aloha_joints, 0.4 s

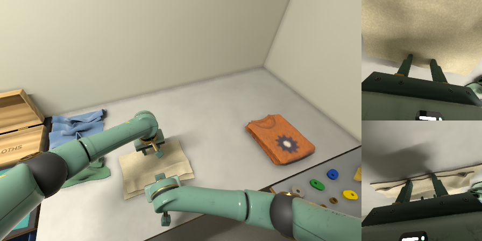R joints 30 9 -79 92 28 -91 93, 369 39 819, 49 12 -86, -25 97 -1, 50. L joints 56 9 -78 58 73 -85 90, 517 79 821, 13 3 -99, -25 97 0, 46. Torso joints 424. Base. Head -6 49. Camera 117 -8 1459, 66 -7 -75, -10 -100 0
[0.978, 0.163, -1.367, 1.011, 1.273, -1.476, 1.577, 0.42, 0.530, 0.158, -1.373, 1.612, 0.480, -1.588, 1.621, 0.45, 0.424, 0.000, 0.000, 0.000, -0.100, 0.850]

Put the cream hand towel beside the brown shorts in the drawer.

[0.979, 0.161, -1.367, 1.008, 1.272, -1.475, 1.575, 0.37, 0.531, 0.158, -1.374, 1.608, 0.478, -1.583, 1.621, 0.41, 0.424, 0.000, 0.000, 0.000, -0.100, 0.850]
